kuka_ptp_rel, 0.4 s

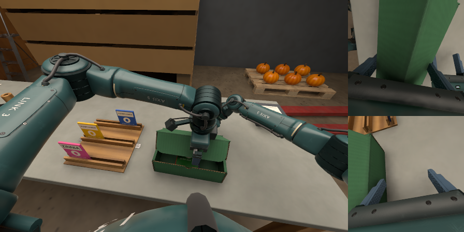R joints 70 24 -81 64 -66 56 -64, 567 -13 37, 1 71 -70, 100 -2 -1, 102. L joints 95 12 -98 105 -97 82 2, 404 -22 108, 18 0 -98, 98 -3 18, 110. Torso joints 340. Base. Head 9 41. Camera 113 12 490, 74 11 -66, 15 -99 0

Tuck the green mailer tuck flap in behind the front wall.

R: PTP_REL {A1 -0.05, A2 -0.03, A3 0.02, A4 -0.09, A5 0.00, A6 0.01, A7 -0.07}
L: PTP_REL {A1 5.12, A2 0.06, A3 4.86, A4 8.27, A5 4.16, A6 4.78, A7 7.48}
L: GRIP(106.3)
